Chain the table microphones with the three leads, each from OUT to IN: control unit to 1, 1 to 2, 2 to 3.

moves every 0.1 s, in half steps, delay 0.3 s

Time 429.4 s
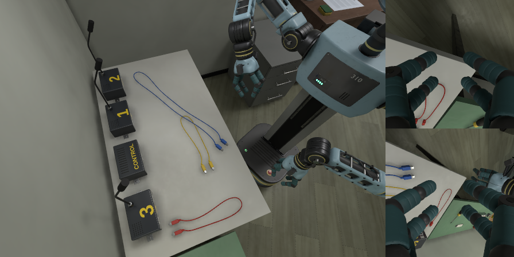C562 R565643363534570438569436466031t519476631i519524631m481524631r481476631e571601470 L600694299489599490566500425031t519524631i519477631m481477631r481523631e676645274

R371440450413588490500e484604515
R361510470453600486500e477606503
R379590483499596483500e473604488
R421662494542580479500e470596475 Le497500500
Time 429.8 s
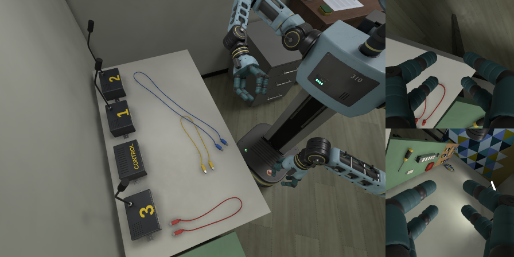C562 R553624348513511402559419499031t519476631i519524631m481524631r481476631e569615475 L600694299489599490566500425031t519524631i519477631m481477631r481523631e676645274

R468712508579556481500e468584466
R507730525606530485500e467568462
R533724548619506489500e467550452
R545698569623488494500e469542451
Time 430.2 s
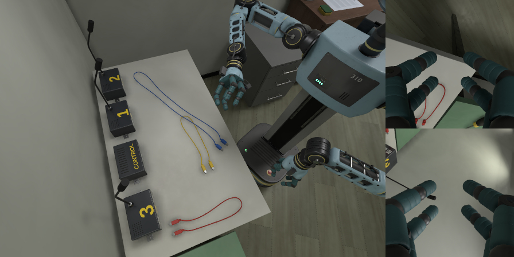C562 R534642346468520407544416467031t519476631i519524631m481524631r481476631e565630472 L600694299489599490566500425031t519524631i519477631m481477631r481523631e676645274

R554666585620472494500e469526451
R558632592612462493500e471520454
R561598592601458489500e472512456
R556570586587458487500e475506459
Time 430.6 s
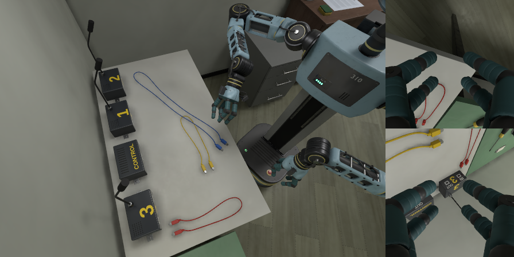C562 R539677355469572438542452423031t519476631i519524631m481524631r481476631e561637466 L600694298489599490566500425031t519524631i519477631m481477631r481523631e676645274

R547546575570460488500
R536528561554468491500
R525514541537478491500
R513506523522488495500
